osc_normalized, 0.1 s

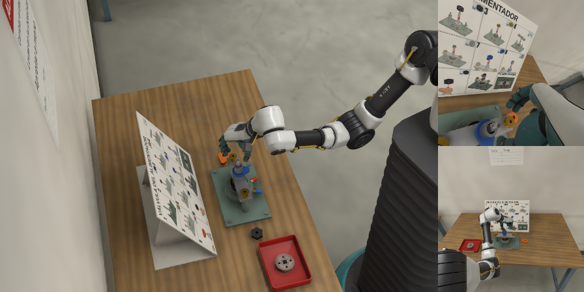R 507 -386 178, 0 -2 -100, 53 -85 2, 49, tips 15 15 124, 24 79 125, 6 80 126, -10 40 63, -22 40 56. Base. Camera 1062 681 1562, -28 -61 -74, -88 48 -5

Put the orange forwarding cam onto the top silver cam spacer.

[-0.025, -0.121, -0.046, 0.007, -0.004, 0.036, -0.05, 0.000, 0.000, 0.000, 0.000, 0.000, 0.000, 0.000, 0.000, 0.000, 0.000, 0.000, 0.000, 0.000, 0.000, 0.000, 0.000, 0.000, 0.000]
